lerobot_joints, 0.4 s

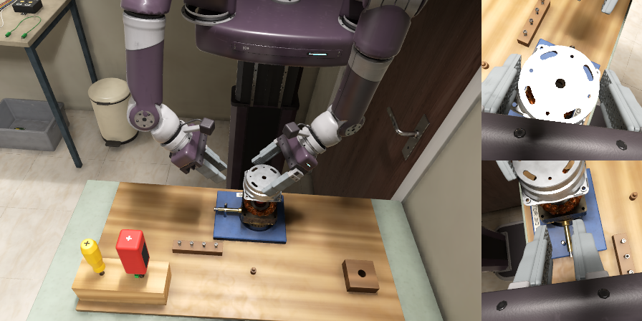R joints 19 22 83 60 59 48 19, 354 -141 199, 2 67 -74, 100 -3 0, 25. L joints -16 46 43 101 128 51 -12, 352 -35 196, 18 -69 -70, -97 -25 0, 82. Torso joints 975. Base. Camera 867 -122 800, -68 4 -73, -2 100 7
{"right_j1.pos": 19.3, "right_j2.pos": 22.5, "right_j3.pos": 83.0, "right_j4.pos": 60.1, "right_j5.pos": 59.3, "right_j6.pos": 48.0, "right_j7.pos": 18.7, "right_grip.pos": 26, "left_j1.pos": -15.5, "left_j2.pos": 46.3, "left_j3.pos": 42.8, "left_j4.pos": 101.2, "left_j5.pos": 127.9, "left_j6.pos": 51.2, "left_j7.pos": -11.6, "left_grip.pos": 88, "t1.pos": 975.1, "forward.pos": 0.0, "left.pos": 0.0, "turn_left.pos": 0.0}

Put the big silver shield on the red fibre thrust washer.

{"right_j1.pos": 19.3, "right_j2.pos": 22.4, "right_j3.pos": 83.2, "right_j4.pos": 60.2, "right_j5.pos": 59.3, "right_j6.pos": 48.0, "right_j7.pos": 18.5, "right_grip.pos": 26, "left_j1.pos": -15.5, "left_j2.pos": 49.6, "left_j3.pos": 43.5, "left_j4.pos": 98.1, "left_j5.pos": 128.6, "left_j6.pos": 51.7, "left_j7.pos": -12.7, "left_grip.pos": 77, "t1.pos": 975.3, "forward.pos": 0.1, "left.pos": 0.1, "turn_left.pos": 0.0}
